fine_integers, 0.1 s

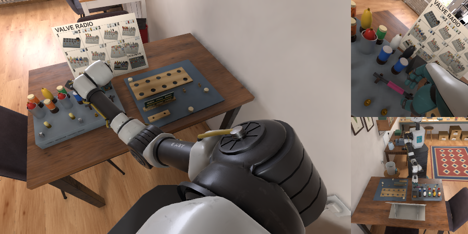R 654 -259 115, 2 2 -100, 95 -32 1, 28, tips 15 25 125, 24 69 125, 6 68 125, -10 40 66, -21 40 59. Base. Head -49 53. Camera 57 -58 698, 37 -46 -81, -75 -66 2
65394,-25856,11482,-25489,-18203,-423,2805,1497,2521,12453,2369,6854,12512,631,6799,12534,-962,4035,6560,-2110,3969,5894,0,0,0,-8519,9175

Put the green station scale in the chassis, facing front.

62061,-29919,11790,-25607,-18293,-587,2840,1508,2491,12452,2367,6838,12509,628,6804,12531,-962,4025,6484,-2152,3868,5958,-8,-7,1,-8525,9164
